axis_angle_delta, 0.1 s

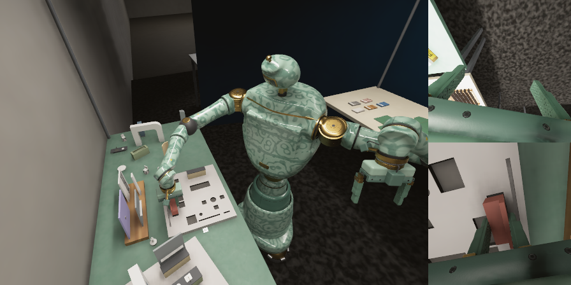R 615 -212 60, 0 0 -100, 87 -50 0, 29. L 313 453 367, 20 16 -97, -60 80 0, 110. Base. Camera 910 369 908, -57 -55 -62, -67 74 -5

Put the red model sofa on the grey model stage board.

right position: 0.0 -0.1 -0.2; rotation: 0.88 -0.47 -0.08 0.3; gripper: 0.0
left position: 0.0 0.0 0.0
base: 0.0 0.0 0.0
